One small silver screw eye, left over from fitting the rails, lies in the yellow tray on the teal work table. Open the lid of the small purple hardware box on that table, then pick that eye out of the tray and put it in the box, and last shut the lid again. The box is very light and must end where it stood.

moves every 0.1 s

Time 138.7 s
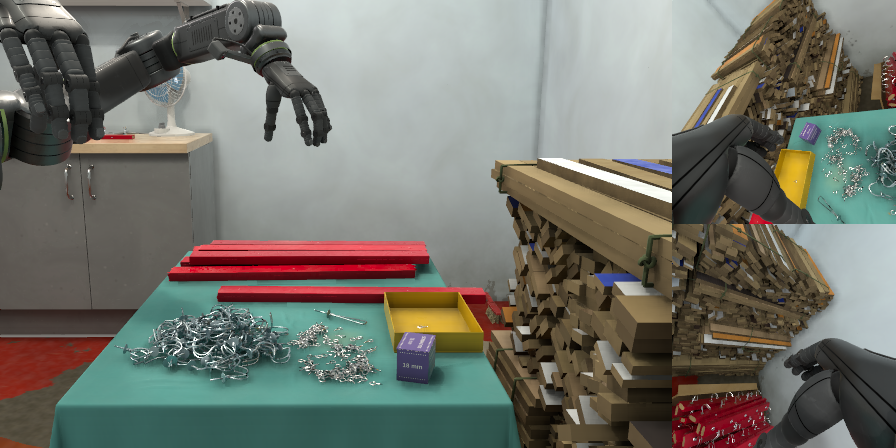C512 R443510384500600500571500430080t513490603i518589604m503590605r489590602l476588586e354476375 L480522502499600500429500570080t513510603i518411604m503410605r489410602l476412586e409492567

R499500500 L499500500
L501501500499500500500
L508503499495498502500
R498501500 L521506496488496505500e519517499
L538512493479493510500e533528496
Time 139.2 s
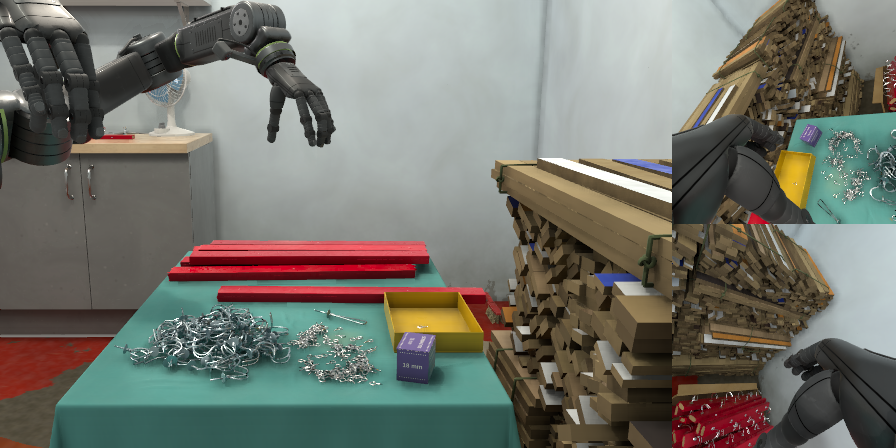C512 R443510384500600500571500430080t513490603i518589604m503590605r489590602l476588586e354476375 L482523502498600495428501569080t513510603i518411604m503410605r489410602l476412586e411494567

L556521488472490514500e546540491
L570531481468488518500e558546481
L578541472468486520500e565549470
L580548463470486521500e568547459
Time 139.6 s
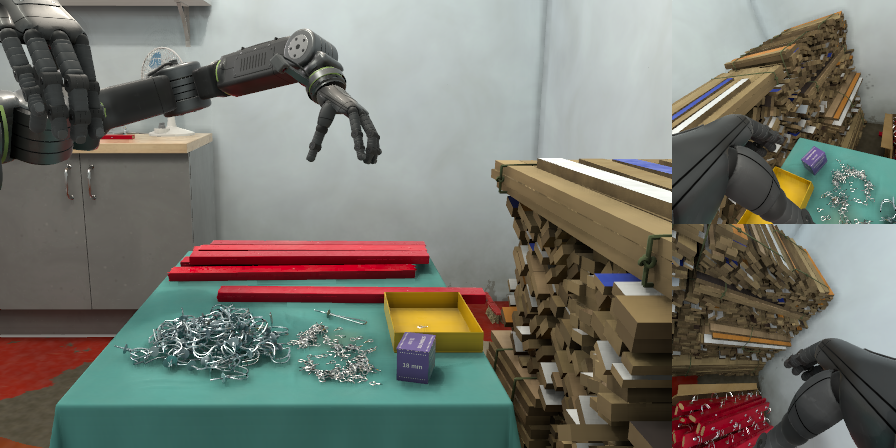C512 R443510384500600500571500430080t513490603i518589604m503590605r489590602l476588586e354476375 L502530496482591463420508559080t513510603i518411604m503410605r489410602l476412586e428507562

L577550455475486520500
L569547451480486517500
Re500500500 L557540452486487513500e547523445
L544531458491489509500e536515453
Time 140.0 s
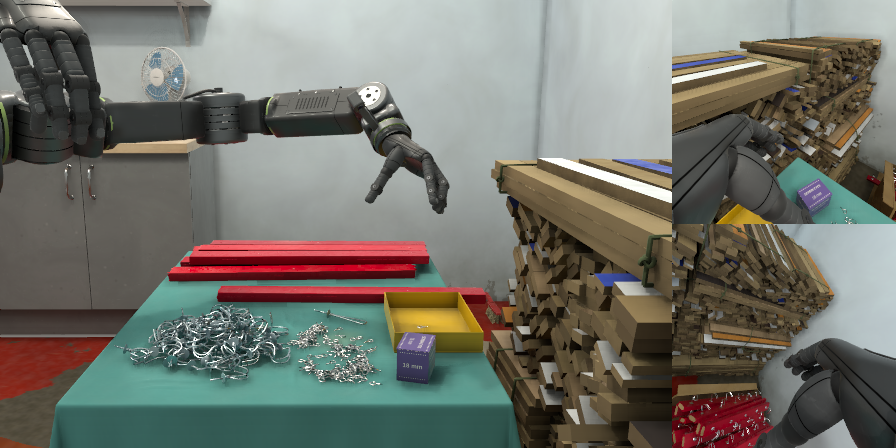C512 R443511384500600500571500430080t513490603i518589604m503590605r489590602l476588586e354476374 L524545481471574439411503546080t513510603i518411604m503410605r489410602l476412586e447519546

L530520469495492505500e524508464
L517510481
L507505491499497501500
hold
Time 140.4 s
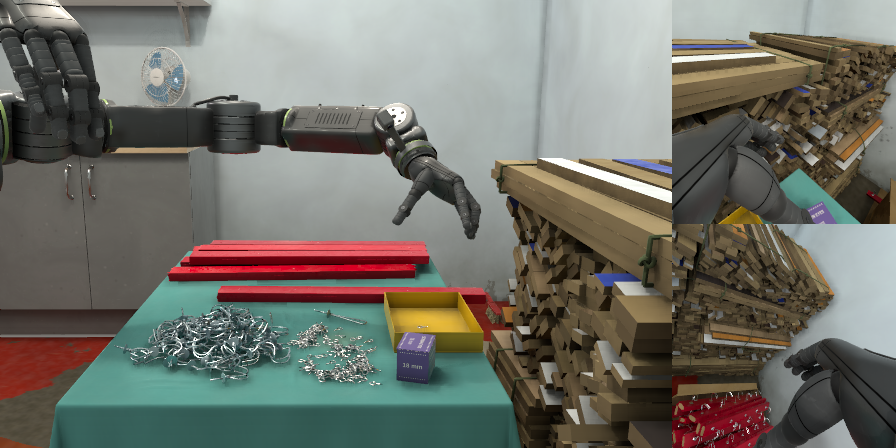C512 R443511384500600500571500430080t513490603i518589604m503590605r489590602l476588586e354476374 L532549472471570434408500540080t513510603i518411604m503410605r489410602l476412586e453521536

hold
hold
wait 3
L497500500
hold
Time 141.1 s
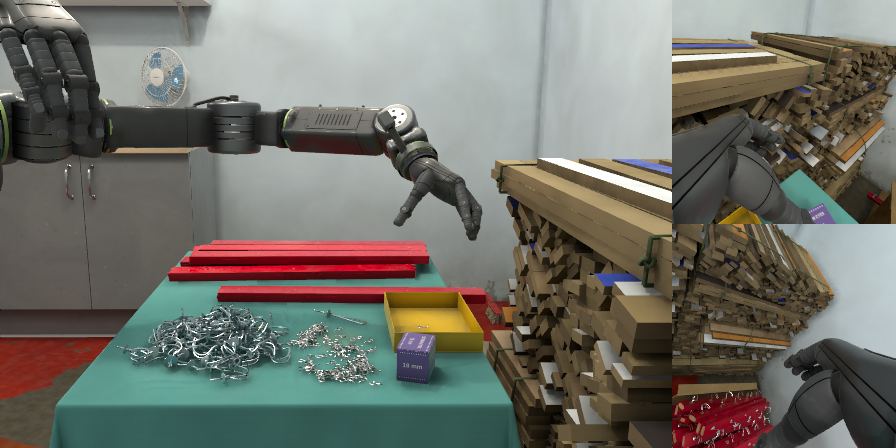C512 R443511384500600500571500430080t513490603i518589604m503590605r489590602l476588586e354476374 L532550472472569434408500539080t513510603i518411604m503410605r489410602l476412586e453521536

hold
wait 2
R499501500
R499505500e500505501 L499504500e500504499
R499512500e500512501 L499511500e500511499
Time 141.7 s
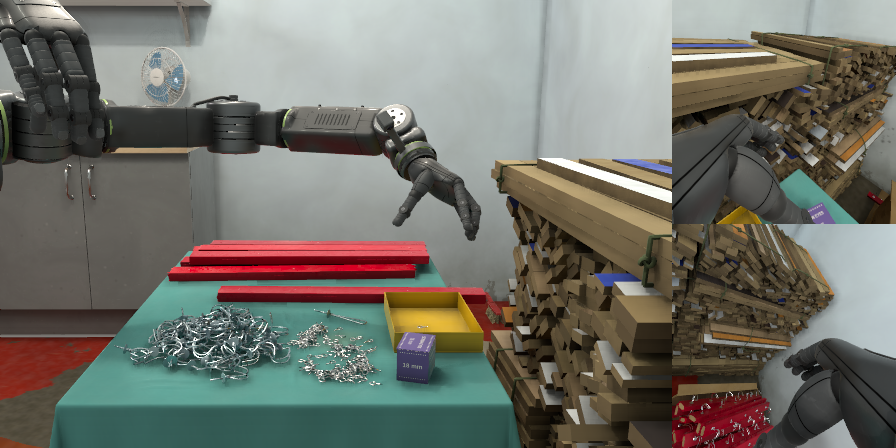C512 R443511384500600500571500430080t513490603i518589604m503590605r489590602l476588586e354476374 L532550472472569434408500539080t513510603i518411604m503410605r489410602l476412586e453521537

R498521500e500521500 L499521500e500520499
R498530500e500527499 L499529500e500526500
R498535500e500530498 L499535500e500530500
R498534500e500530499 L498533500e500529500
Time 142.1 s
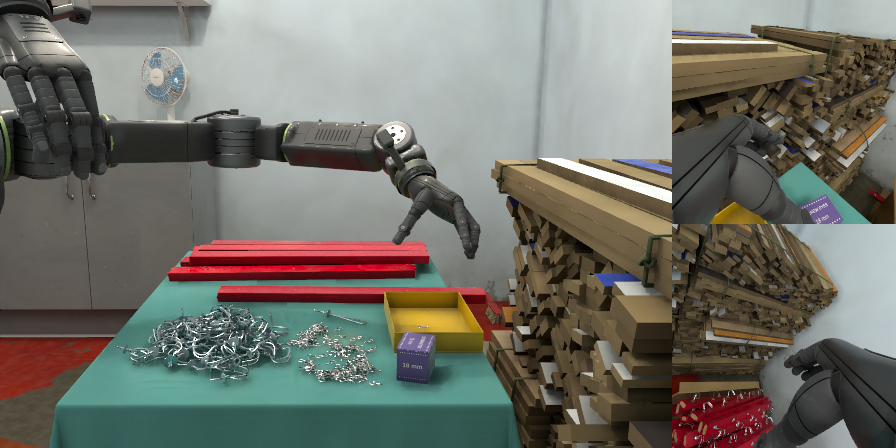C512 R443519384500600500571500430080t513490603i518589604m503590605r489590602l476588586e354484374 L532558472472569434408500539080t513510603i518411604m503410605r489410602l476412586e453528537

R499531500e500529500 L498530500e500529500
R499528500e500528501 L499527500e500528500
R499528500e500528501 L499528500e500529499
R498528500e500528501 L499528500e500528499
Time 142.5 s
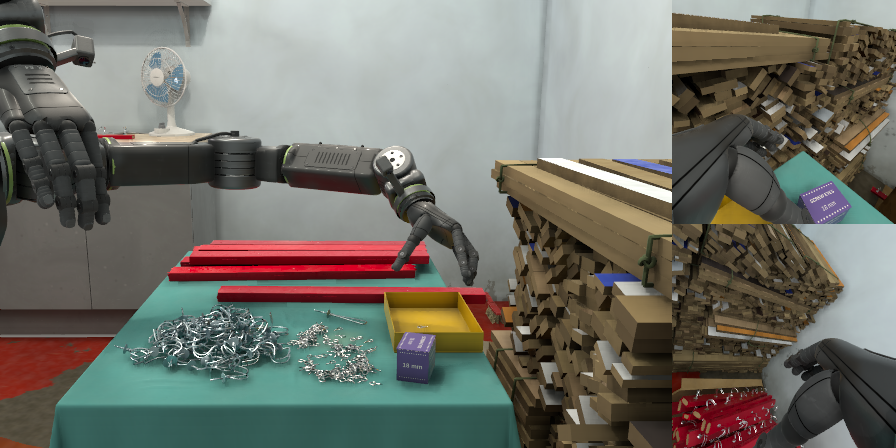C512 R443528384500600500571500430080t513490603i518589604m503590605r489590602l476588586e354493374 L532567472472569434408500539080t513510603i518411604m503410605r489410602l476412586e453537537

R498529500e500529500 L499529500e500529500
R498528500e500529500 L499527500e500529500
R499524500e500527502 L499524500e500528500
R499517500e500520502 L499516500e500521500
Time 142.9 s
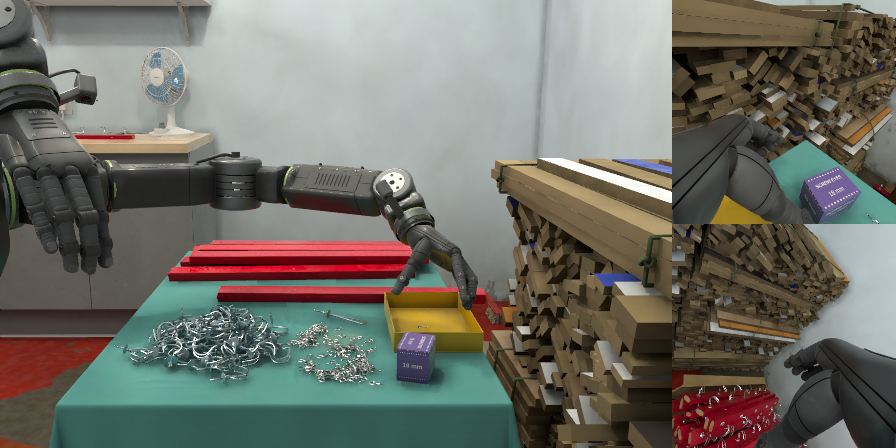C512 R443537384500600500571500430080t513490603i518589604m503590605r489590602l476588586e354502374 L532576472472569434408500539080t513510603i518411604m503410605r489410602l476412586e453546537

hold
hold
hold
hold
L498502499m500501500r500501500
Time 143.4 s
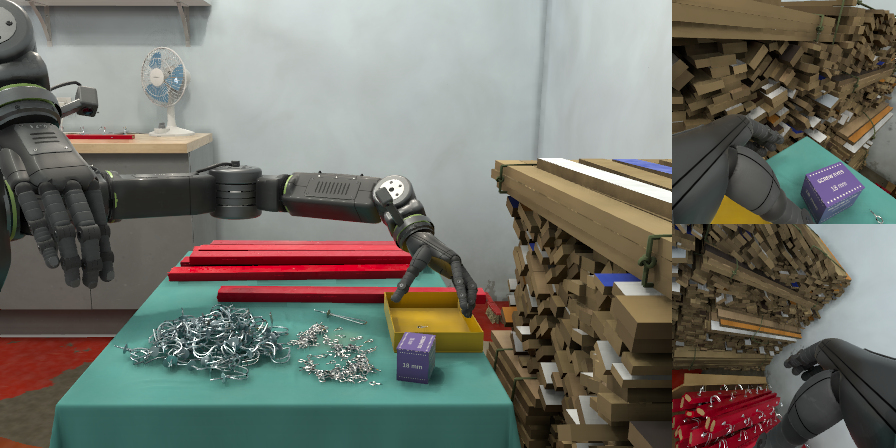C512 R443539384500600500571500430080t513490603i518589604m503590605r489590602l476588586e354504375 L532578472472569434408500539080t513510603i518411604m503410605r489410602l476412586e453549537

L495507493501502499500t500497501i500501501r500502500l500501501
L491513486501504499500t500492502i500504501m500502500r500504500l500503502
L489518480501504499500t500496501m500504500
L488520478501504499500t500495501i500502500r500504500l500503502
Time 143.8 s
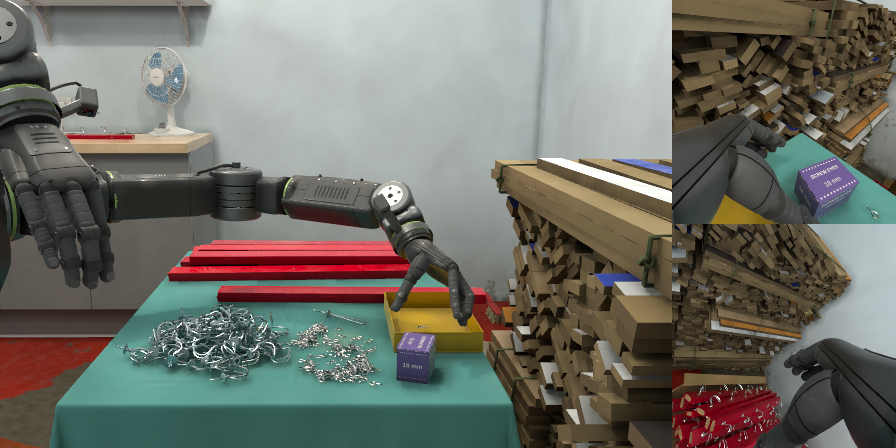C512 R443539384500600500571500430080t513490603i518589604m503590605r489590602l476588586e354504375 L530581469470570435409500542077t513505605i518417606m503413605r490414602l476415587e453550536

L488520479t500500499i500498499m500502500r500502500l500501501
L489520481t500499500i500496499r500503500l500502501
L490519482t500494501i500498499m500502500
L491518484t500499500i500499499m500504500r500502500
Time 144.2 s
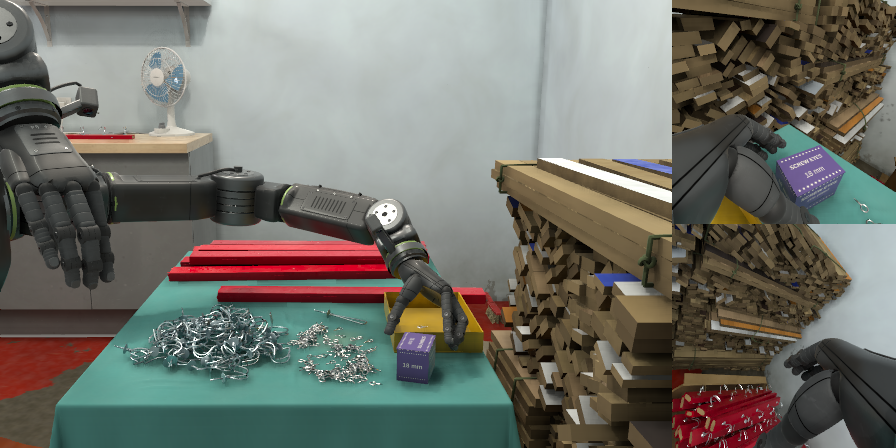C512 R443539384500600500571500430080t513490603i518589604m503590605r489590602l476588586e354504375 L527587463469571436410500543074t513503605i517416606m503415605r490417602l476418589e454552535

L493513489i500501499
L496507494t500498500i500499500m500501500
Lt500501500i500501500m500501500
Lt500499500i500503500m500503500r500503500l500503501
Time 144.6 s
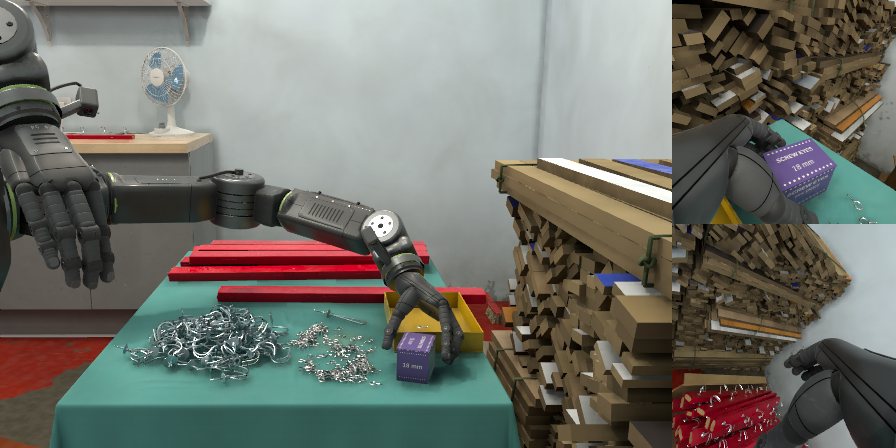C512 R443539384500600500571500430080t513490603i518589604m503590605r489590602l476588586e354504375 L525590460469571436410500544071t513501605i518417606m503418605r490418602l477418589e454552535

Lt500494500i500509500m500509500r500508500l500508503
Lt500490500i500510500m500512500r500512500l500512502
Lt500490500i500511500m500512500r500512500l500512501
Lt500491500i500510500m500512500r500512500l500509499
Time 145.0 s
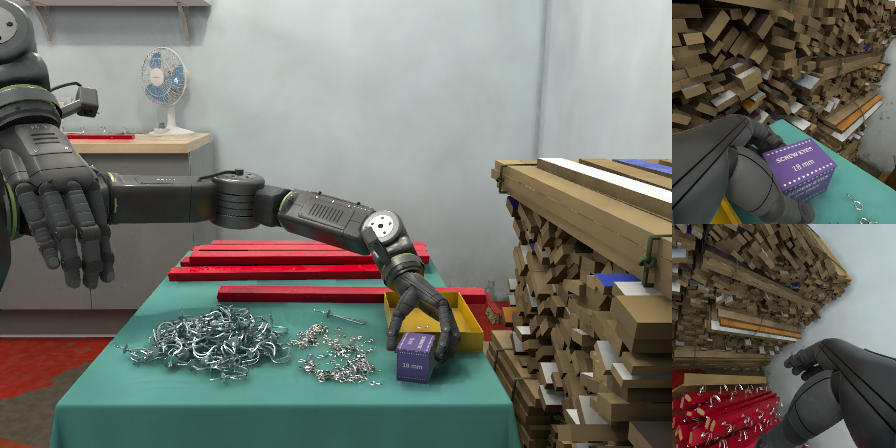C512 R443539384500600500571500430080t513490603i518589604m503590605r489590602l476588586e354504375 L526591460469571436410500543051t513493605i517428606m503430605r490429602l477432592e454552535

Lt500491500i500510500m500511500r500511500l500503499
Lt500491500m500505500r500505500l500504500
Lt500502500i500501500m500501500r500505500l500504500
Lt500496499i500503499m500501499
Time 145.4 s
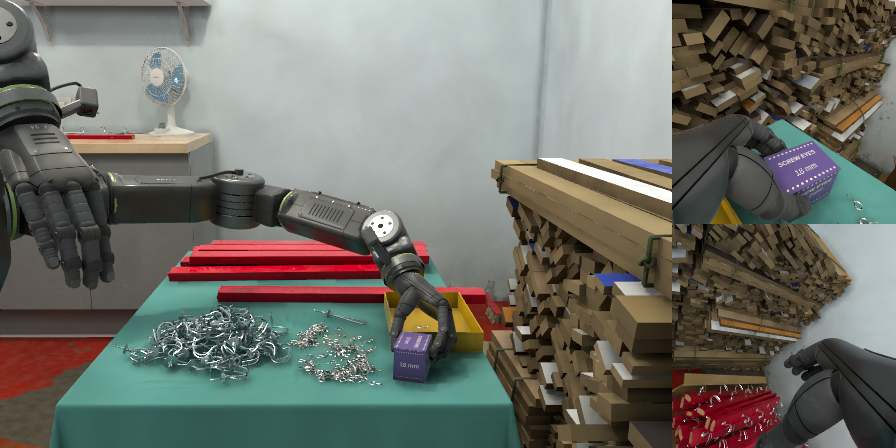C512 R443539384500600500571500430080t513490603i518589604m503590605r489590602l476588586e354504375 L526591460469571436410500543040t513488605i517435606m503437606r490439602l477438592e454552535

Lt500490498i500506499m500503499
Lt501485498i500508499m500504499
Li500507499r500502499
Lt500484497i500510498m500507499l500503500
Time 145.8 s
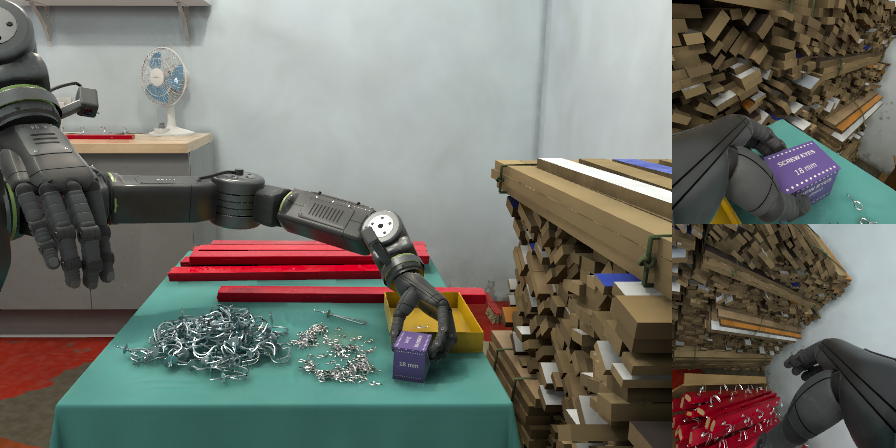C512 R443539384500600500571500430080t513490603i518589604m503590605r489590602l476588586e354504375 L526591460469571436410500543038t513487605i518436606m503438605r490440602l477440592e454552535

hold
Ll500503500
hold
hold
R505503507498495494500e497497500 L497486499
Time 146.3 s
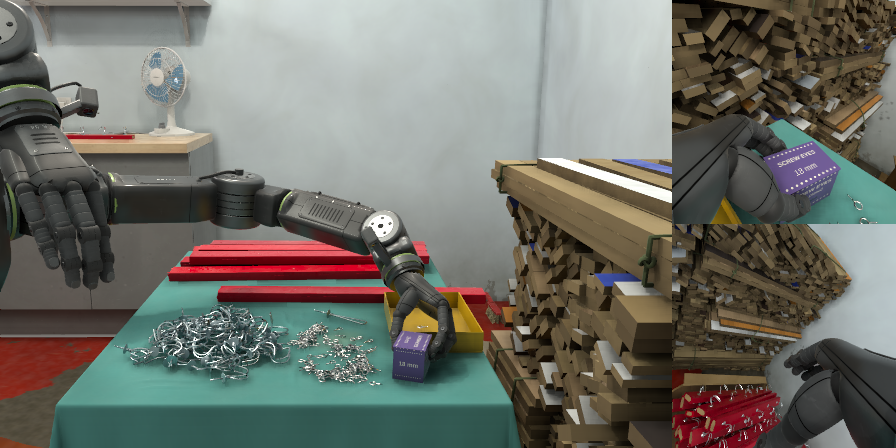C512 R443539384500600500571500430080t513490603i518589604m503590605r489590602l476588586e354504375 L526591460469571436410500543037t513487604i518437605m503439605r490440602l477443592e454552535

R511506514496489489500 L496471498
R516509520494485485500 L491457494
R518510523493483483500 L486453489
R519510523493482482500 L476459479
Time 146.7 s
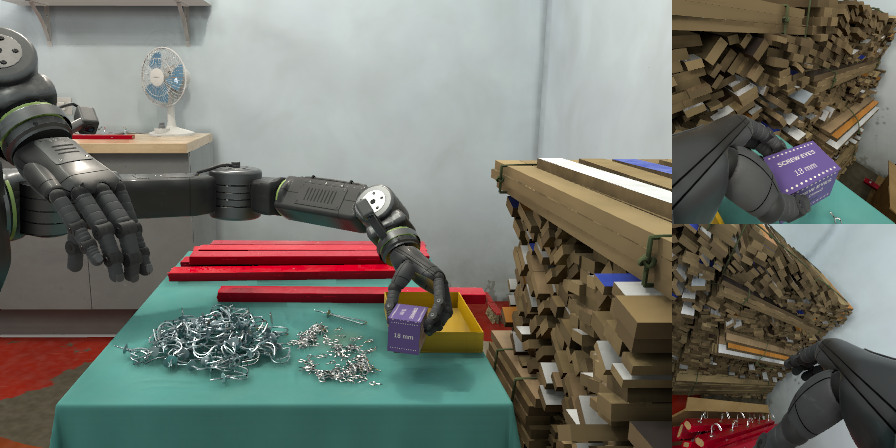C512 R449541390515599494580484442080t513490603i518589604m503590605r489590602l476588586e353504374 L523578458469571436410500543037t513487604i518437605m503439605r489440602l477443592e453550537

R520511523493482482500 L467468470
R519511523493482482500 L459478462
R519511523493482482500 L454485457
R519511524493482482500 L452489455
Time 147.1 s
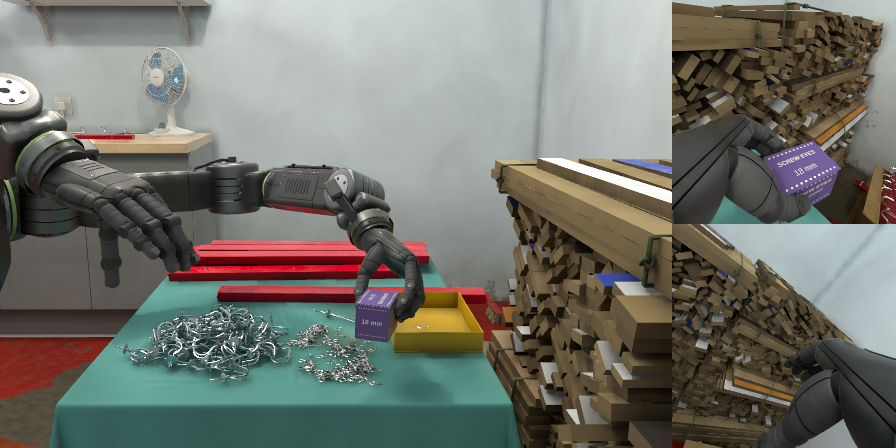C512 R456544397535593491585464460080t513490603i518589604m503590605r489590602l476588586e354507372 L511571446470571437410500543037t513487604i518437605m503439605r489440602l477443592e452548539

R520511523493481482500 L451491454
R520512523493481482500 L452492454e506496492
R521512523493481482500 L452492454e508496488
R523513524493482482500 L455493457499500500500e507496486
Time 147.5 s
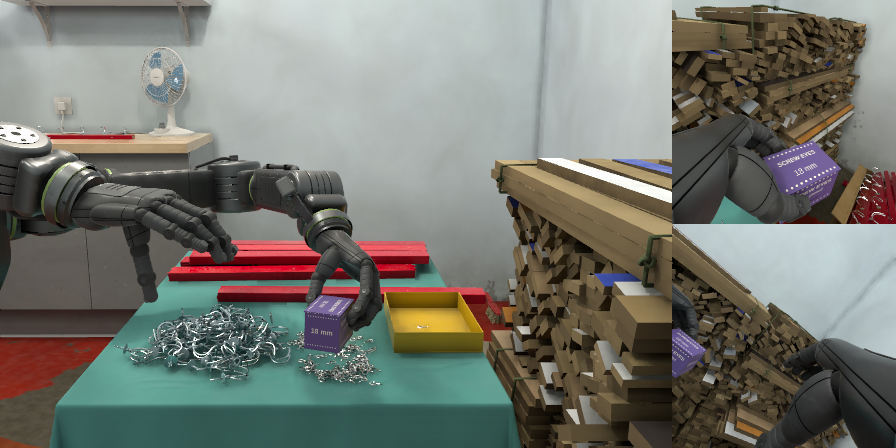C512 R462547403551586493583448478080t513490603i518589604m503590605r489590602l476588586e357513370 L498569433470571437410500543037t513487604i518437605m503439605r489440602l477443592e453547537

R527515525494483482500 L460494463e508497485
R532516525495485485500 L472495474
R536517524496488488500 L484497486
R537517522
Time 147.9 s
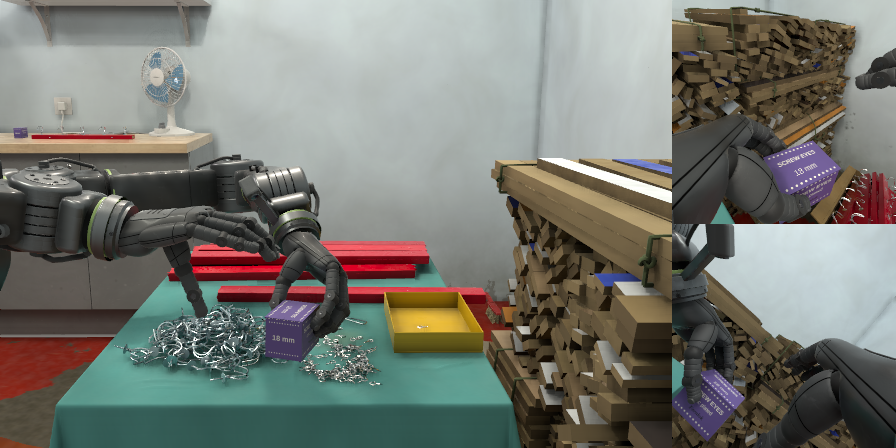C512 R474552412566575498575434497080t513490603i518589604m503590605r489590602l476588586e364524371 L488567424470571436410500543037t513487604i518437605m503439605r489440602l477443592e455546533

R534516519
R524511513
R512506506500500498500
R504502502
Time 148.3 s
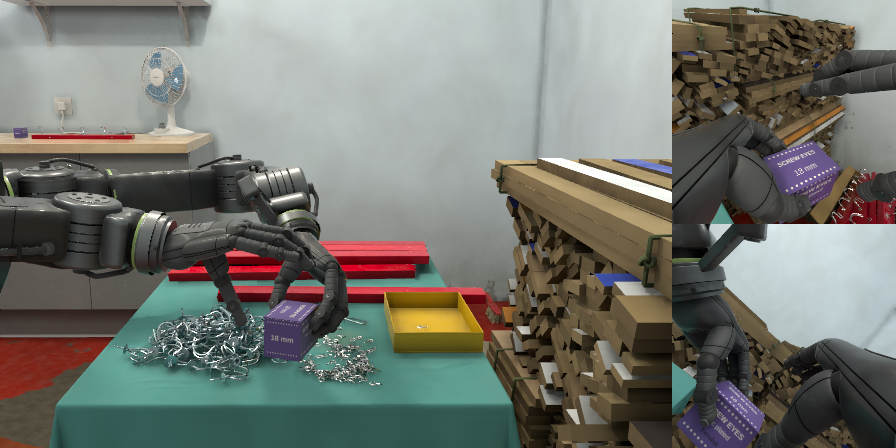C512 R482555416568573499573432499080t513490603i518589604m503590605r489590602l476588586e371530376 L488567424470571436410500543037t513487604i518437605m503439605r489440602l477443592e455546533

hold
hold
hold
R505504505
R512506509e511512511
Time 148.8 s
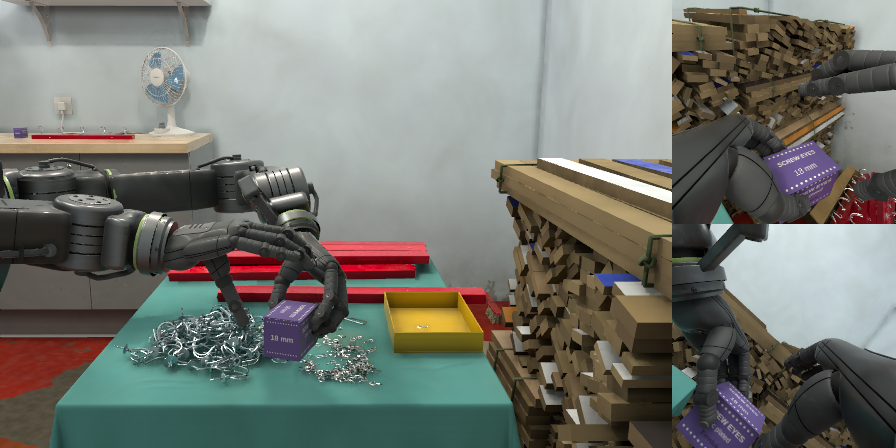C512 R482555416568573499573432499080t513490603i518589604m503590605r489590602l476588586e372531377 L487567423470571436410500543037t513487604i518437605m503439605r489440602l477443592e455546533

R515506508e514516513
R514502504e511516510
R509496500e506509506
R504492500e503505503
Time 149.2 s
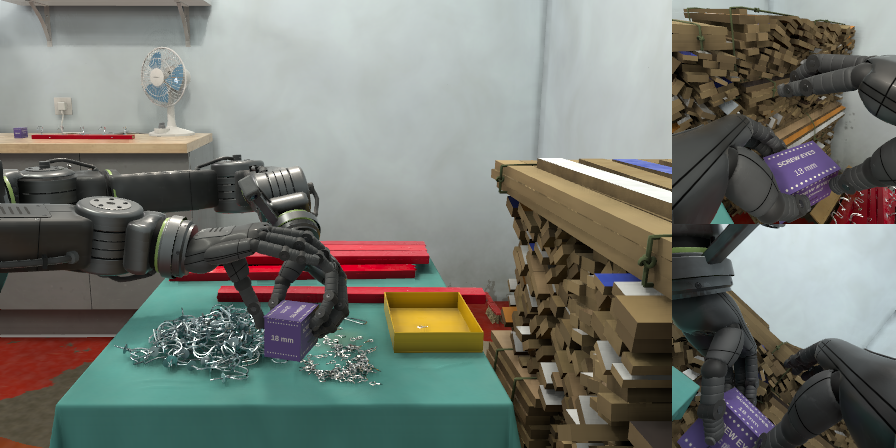C512 R487556418568573499573432499080t513489603i518589604m503590605r489590602l476588586e375535380 L488567424470571436410500543037t513487604i518437605m503439605r489440602l477443592e455546533

R501489499e501501501
R501489499e501501501
R501488499e502500502
R502488499e501500502
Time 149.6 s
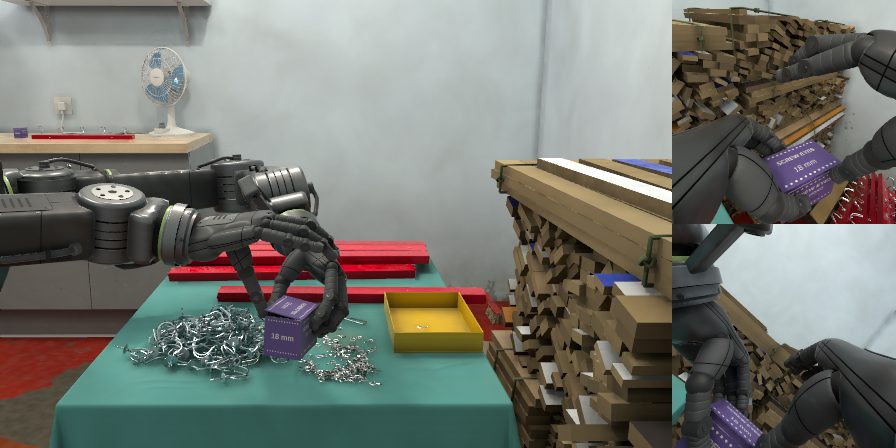C512 R488553418568573499573432499080t513488603i518589604m503590605r489590602l476588586e375535380 L488567424470571436410500543037t513487604i518437605m503438606r489440602l477443592e455546533

R503488499t500502501e502497504
R505488498e503494506
R508487497e505492509
R511486497t499503501
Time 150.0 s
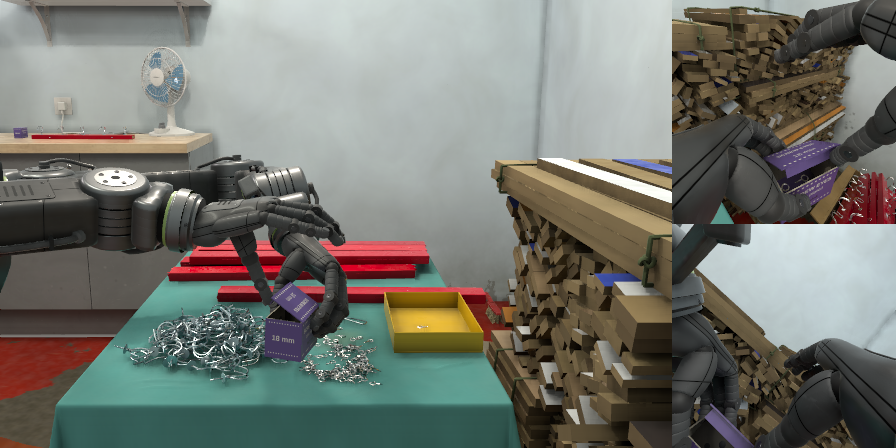C512 R490549417568573499573432499080t513488603i518589604m503590605r489590602l476588586e376534382 L488567424470571436410500543037t514487604i517436605m503438606r489440602l477443592e455546533

R514487496 Lt498485498m501507498
R516488495t499504501
R517491495
R518494494t501503501
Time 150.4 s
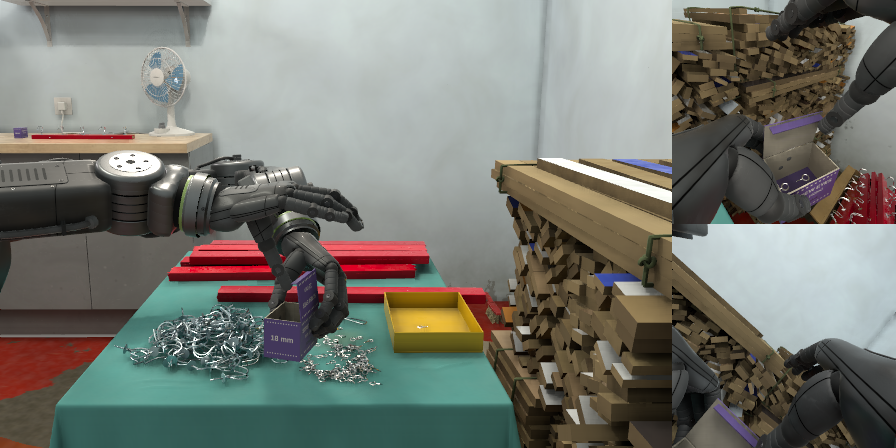C512 R495545416568573499573432499080t512491604i518589604m503590605r489590602l476588586e378531387 L487567423470571436410500543037t512488605i518437605m504439605r489440602l477443592e455546533

R513496496t501499500
hold
hold
hold
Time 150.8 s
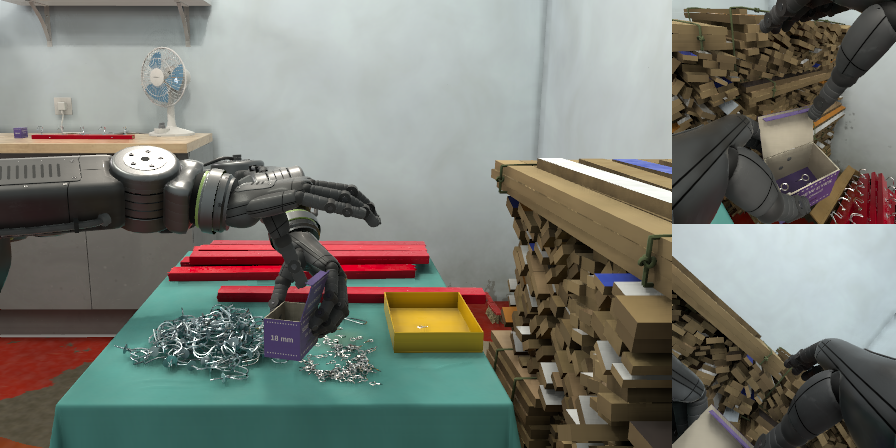C512 R498544415568573499573432499080t513488603i518589604m503590605r489590602l476588586e380531390 L488567424470571436410500543037t512488605i518437605m504439605r489440602l477443592e455546533

Lt501484497i499508499m500506498
hold
hold
hold
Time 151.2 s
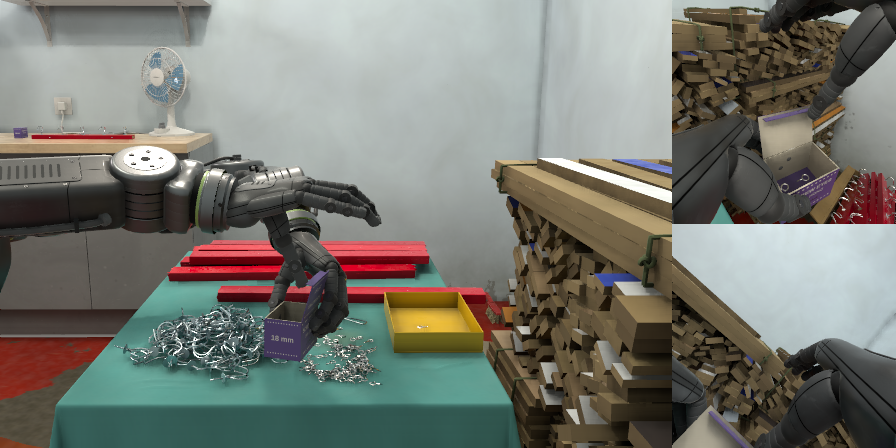C512 R498544415568573499573432499080t513489603i518589604m503590605r489590602l476588586e380531390 L488567424470571436410500543037t513488605i517437605m504439605r489441602l477443592e455546533

R497501500
hold
Rt500502501
hold
hold
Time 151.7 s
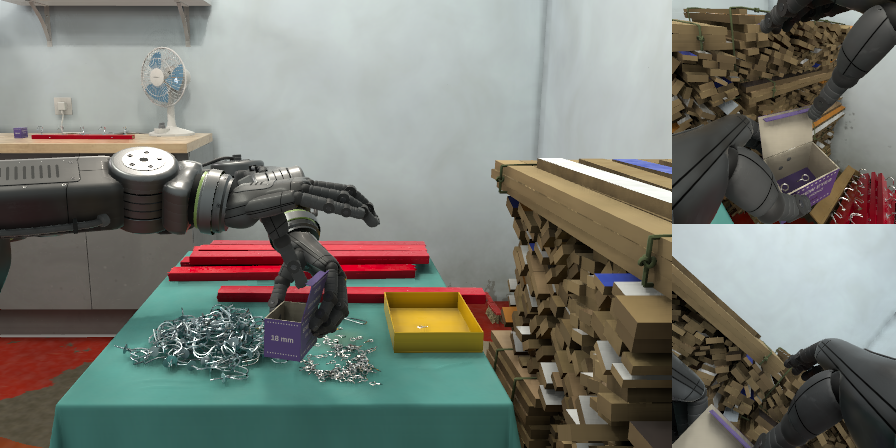C512 R498544415568573499573432499080t513489603i518589604m503590605r489590602l476588586e380531390 L488567424470571436410500543037t513488605i517437605m504439605r489441602l477443592e455546533

R496488501
R492476500t499501500
R480468495
R467468489t500499500 L501501502
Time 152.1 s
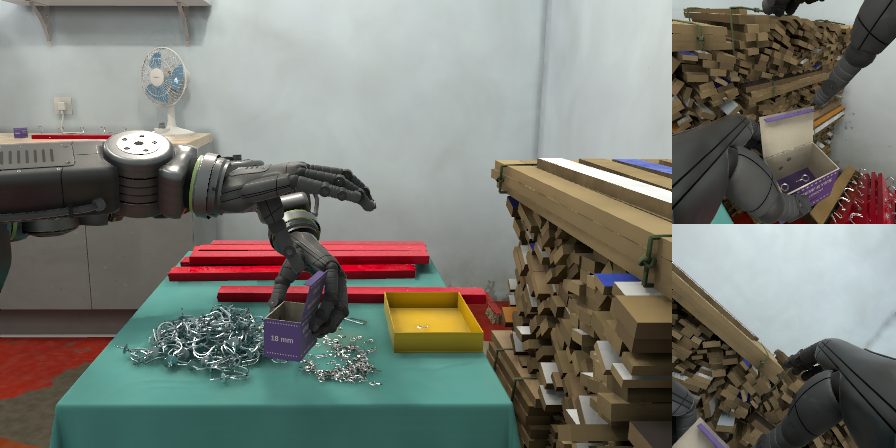C512 R496539415568573498573432499080t512491604i518589604m503590605r489590602l476588586e378527389 L488567424470571436410500543037t513488605i517437605m504439605r489441602l477443592e455546533

R455473482 L512503513
R447477477 L526506526
R443481475 L539508539
R442482475 L546509546
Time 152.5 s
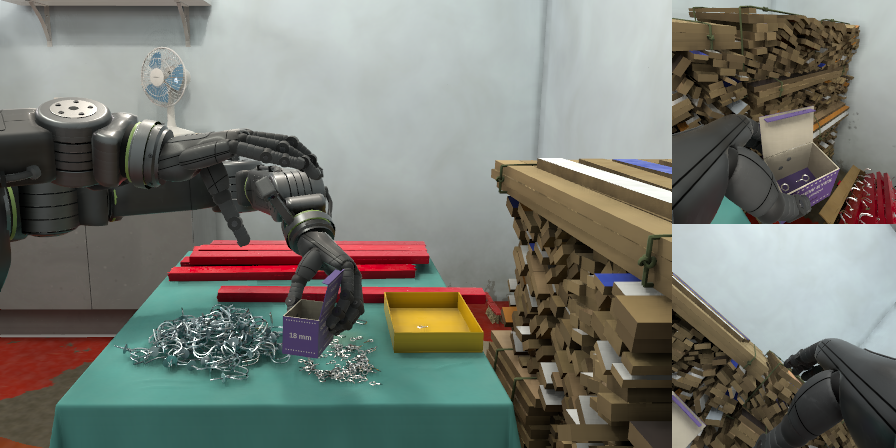C512 R482530408569572498572431498080t513490603i518589604m503590605r489590602l476588586e367521376 L494568430470571436410500543037t513488604i517437605m504439605r489441602l477443592e454547536

R445484476 L549510550501500500500
R452486479 L550510551
R466491486 L550510551
L549512549
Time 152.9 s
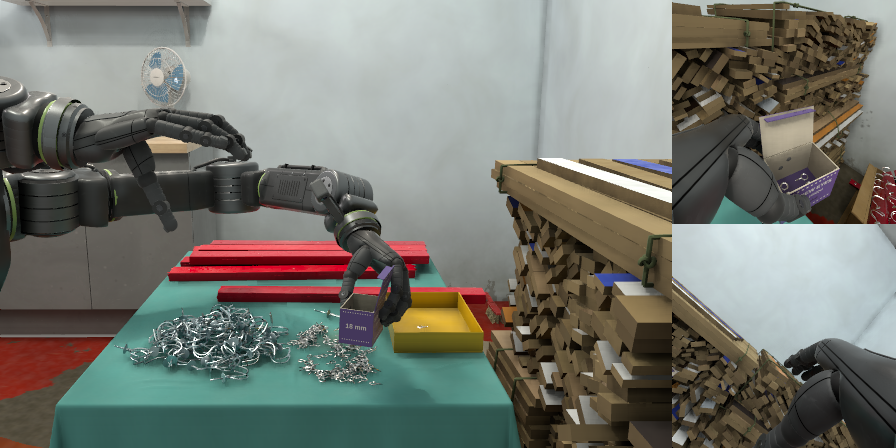C512 R466526401569572498572431498080t513490603i518589604m503590605r489590602l476588586e354518365 L510572445469571437410499543037t513488604i517437605m504439605r489441602l477443592e452548539

L546517545500501499500
L541525538
L530533526
L519539515
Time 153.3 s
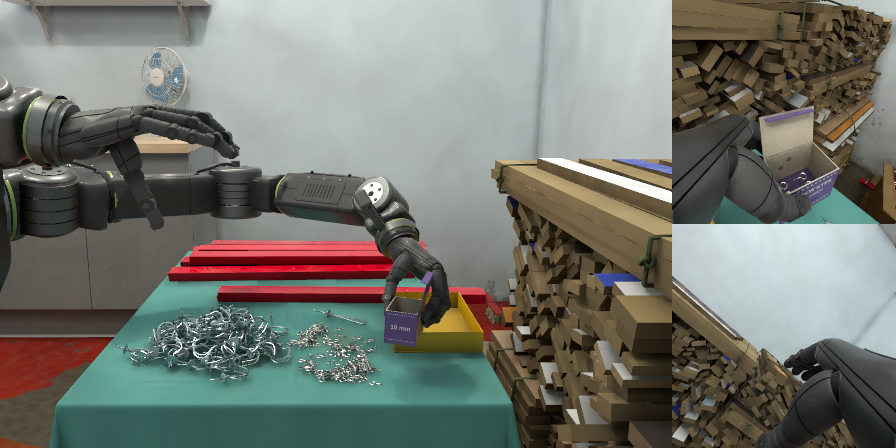C512 R465525401568573499573432499080t513490603i518589604m503590605r489590602l476588586e352517364 L524578458468570437411500545037t513488604i517437605m504439605r489441602l477443592e453550536

L510536506
L504529502e504504494
L501521500
L500515500
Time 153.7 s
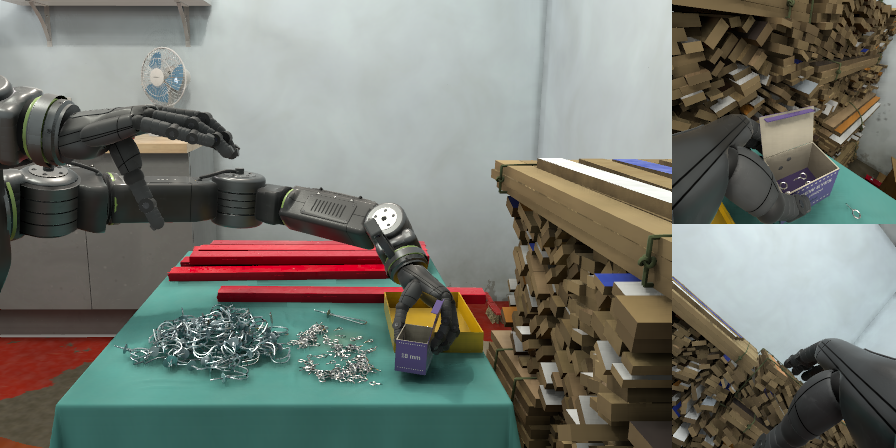C512 R465525401568573499573432499080t513490603i518589604m503590605r489590602l476588586e352517364 L526588459469571437410500545037t513488604i517437605m504439605r489441602l477443592e454552534

hold
L499505500
hold
hold
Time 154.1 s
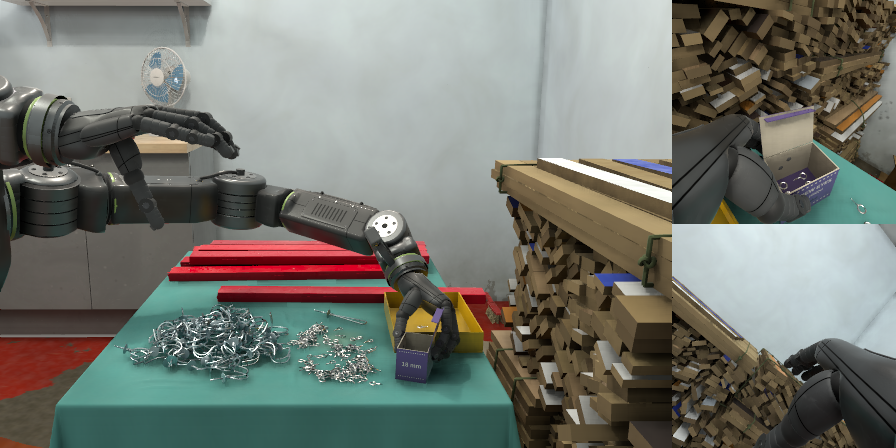C512 R465525401568573499573432499080t513490603i518589604m503590605r489590602l476588586e352517364 L527591459469571437410500544037t513488604i517437605m504439605r489441602l477443592e455552534

hold
Lt499492499i500504499m500503499r500501500
Lt500501500i500501500m500501500r500501500
Li500499500m500499500r500499500l500499500
Lt500501500i500498500m500498500r500498500l500498500
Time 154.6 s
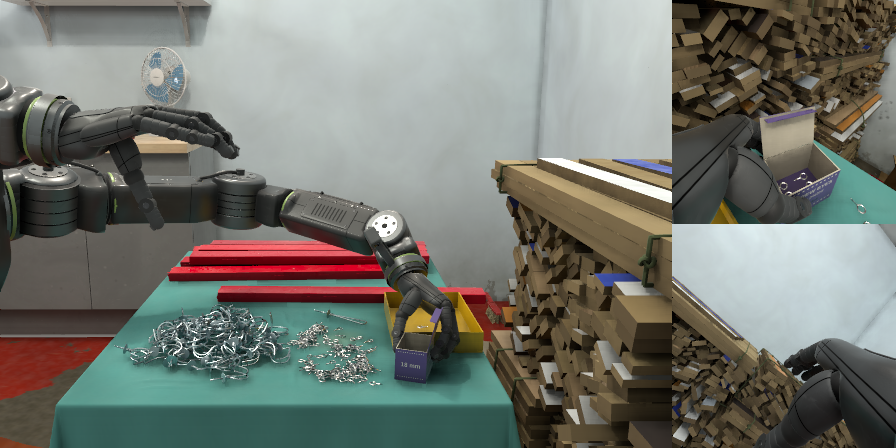C512 R465525401568573499573432499080t513490603i518589604m503590605r489590602l476588586e352517364 L527591459469571437410500544039t513490605i517437605m504439605r489441602l477443592e455552534

Lt500501500i500497500m500497500r500497500l500497500
Lt500502500i500497500m500497500r500496500l500496500
Lt500507500i500492500m500491500r500489500l500487500
Lt500505500i500492500m500491500r500489500l500484500
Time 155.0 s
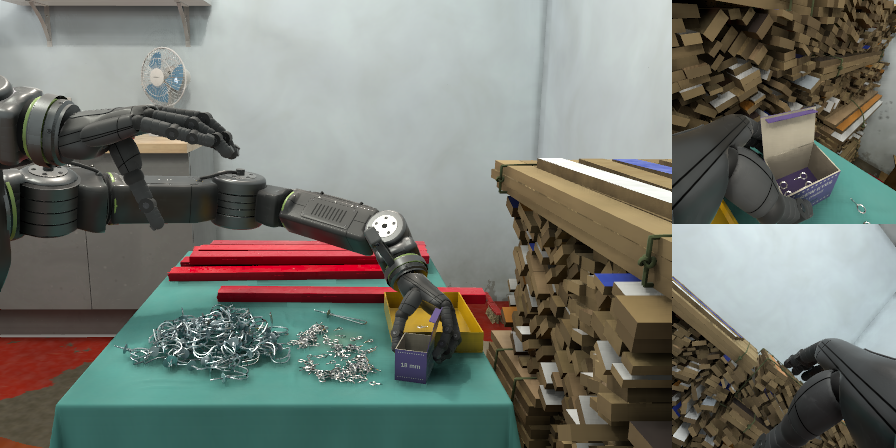C512 R465525401568573499573432499080t513490603i518589604m503590605r489590602l476588586e352517364 L527591459469571437410500544044t513491605i517433605m504435605r489437602l477439592e455552534

Lr500491500
hold
L501496503t500502500i501497500m500496500r500496500l500497499
L504490509
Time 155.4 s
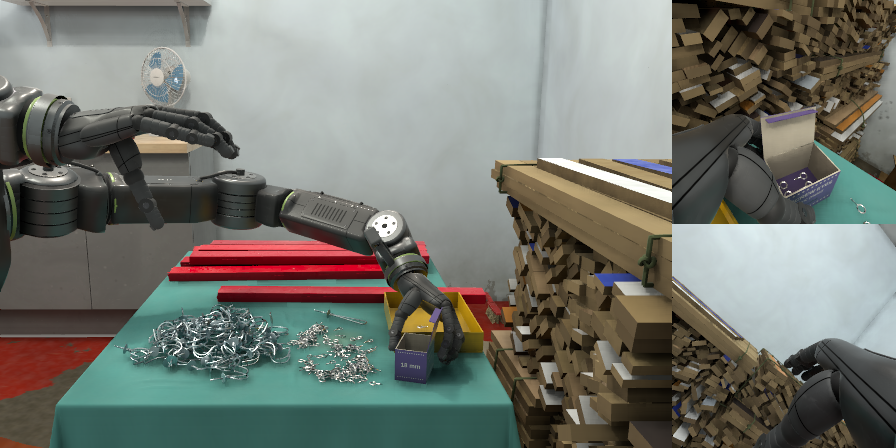C512 R465525401568573499573432499080t513490603i518589604m503590605r489590602l476588586e352517364 L527590459469571437410500544058t513496605i517426605m503426605r489425602l476424591e455552534

L506483515t500504500i500495500m500495500r500495500l500496498
L508479519
L508478520t500505500i500495500m500495500r500495500l500496498
L508478520l500495498
